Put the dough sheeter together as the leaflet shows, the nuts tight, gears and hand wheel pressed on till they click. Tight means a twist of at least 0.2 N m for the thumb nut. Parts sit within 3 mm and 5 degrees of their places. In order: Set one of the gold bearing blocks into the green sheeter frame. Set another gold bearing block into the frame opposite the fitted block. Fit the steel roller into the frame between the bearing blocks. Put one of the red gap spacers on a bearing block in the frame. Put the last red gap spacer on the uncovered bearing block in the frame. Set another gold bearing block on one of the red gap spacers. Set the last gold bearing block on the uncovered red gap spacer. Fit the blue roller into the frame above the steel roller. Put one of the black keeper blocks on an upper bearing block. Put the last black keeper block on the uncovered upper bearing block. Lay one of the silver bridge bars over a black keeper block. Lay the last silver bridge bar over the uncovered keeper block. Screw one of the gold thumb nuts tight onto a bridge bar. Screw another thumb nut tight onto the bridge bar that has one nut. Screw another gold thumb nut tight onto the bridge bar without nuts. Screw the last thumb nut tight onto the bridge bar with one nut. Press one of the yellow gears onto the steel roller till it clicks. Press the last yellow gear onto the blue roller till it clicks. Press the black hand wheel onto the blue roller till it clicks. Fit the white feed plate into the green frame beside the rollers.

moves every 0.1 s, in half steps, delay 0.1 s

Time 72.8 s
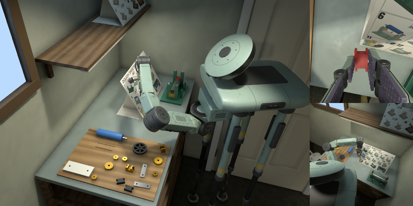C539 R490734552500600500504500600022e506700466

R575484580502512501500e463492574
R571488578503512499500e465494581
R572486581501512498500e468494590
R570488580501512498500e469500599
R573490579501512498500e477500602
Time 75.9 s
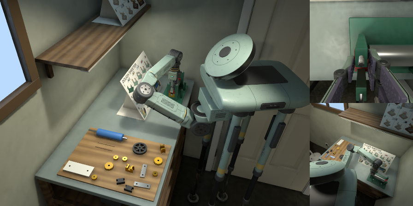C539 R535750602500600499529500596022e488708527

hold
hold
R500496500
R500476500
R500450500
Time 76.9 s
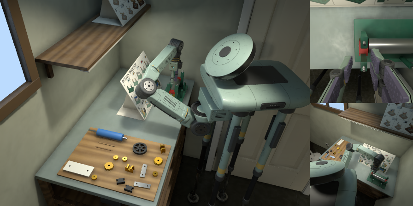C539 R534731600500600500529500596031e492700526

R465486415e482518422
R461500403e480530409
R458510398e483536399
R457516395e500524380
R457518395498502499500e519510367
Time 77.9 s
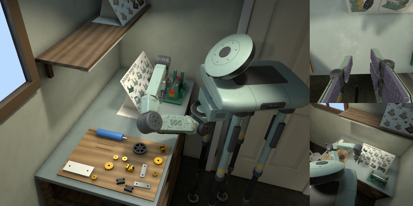C539 R513734548500600500530500595031e499709469

R458522398e596508389
R458522398e609502399
R459522396500502500500e617500414
R460522398e602508433
R456524397e600506445
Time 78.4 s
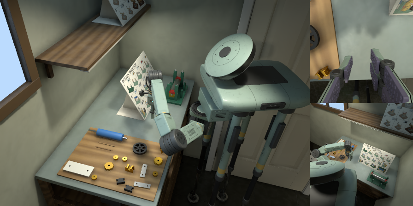C539 R503740520501600501531499595031e525712441

R458524399e598498459
R458522398e592494470
R457522395e575502477
R456522397e561506482
R456522397e552504488
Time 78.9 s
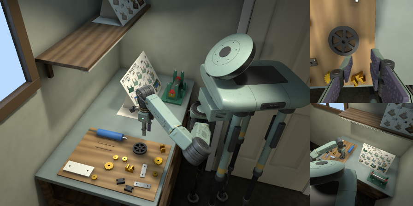C539 R492747492501600501531499595031e550713431

R456522397497502501500e535514489
R458522399e528508492
R456522399e525500496
R457520401e514504496
R461518409499500502500
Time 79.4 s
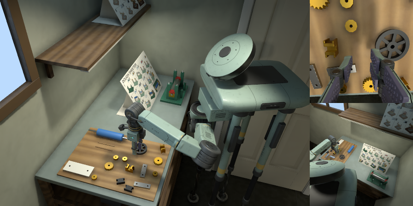C539 R481753464501600500532499595031e560715428

R468516430
R478510453
R488504479
hold
R497500501
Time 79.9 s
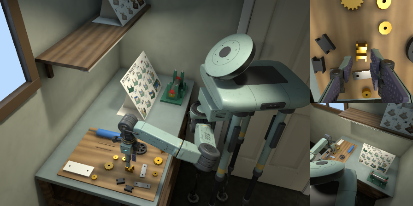C539 R476755451501600501532499595031e560718427

hold
hold
hold
R497516501
R497532503
R497540501
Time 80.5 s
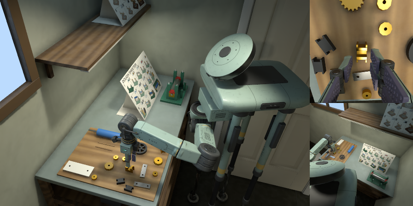C539 R475758451500600500532500595031e559720427

R500542500
R500536500
R499526502
R500516500
hold
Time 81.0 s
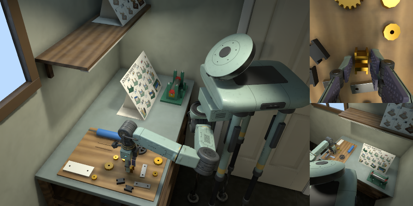C539 R475766451500600500532500595031e560723425

hold
R500498500500500500481
hold
hold
hold
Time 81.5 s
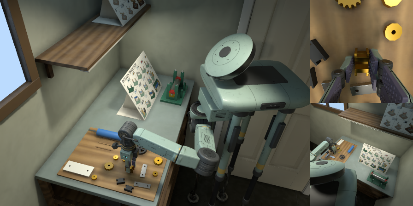C539 R475767451500600500532500595024e560723425

hold
hold
hold
hold
hold
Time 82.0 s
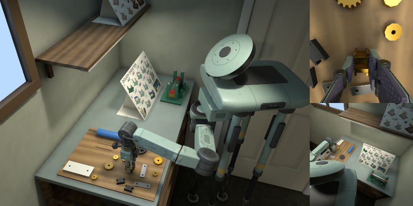C539 R475767451500600500532500595023e560723425

hold
R502478507
R507458517
R518444542
R528442568
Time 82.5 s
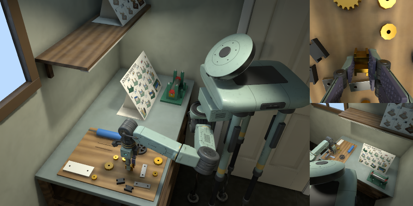C539 R476763452500600500532500595023e560721426

R534450587
R537462599
R540470602
R541474604
R541476604
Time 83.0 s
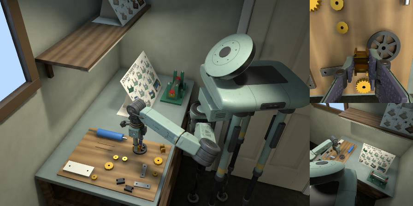C539 R484751475500600499532501595023e559711430

R542478607
R539480604e460476518
R541480606e445486520
R541480606e431490523
R541480606e422490531
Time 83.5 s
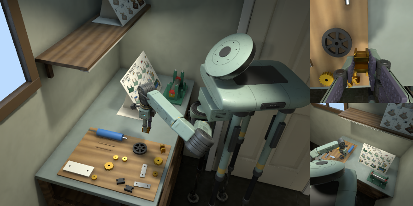C539 R495745503500600500532500595023e550703435

R541480606502498501500e413492539
R542480607e407490551
R541480606e396494565
R540478608e386502576
R539478606e400494587
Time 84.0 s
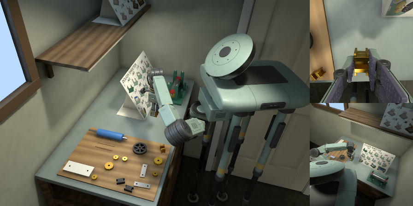C539 R506740532499600499531501595023e527700447

R541480604e410490599
R541480604e412496612
R541478606e417500624
R539478604e435496626
R541476604e445502635
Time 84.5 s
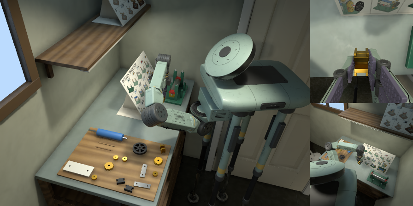C539 R516734560500600500531501595023e502698474

R542478607500498500500e462496635
R541480606e477494632
R539482604e488498625
R541484606e493510630
R541490606e508502621
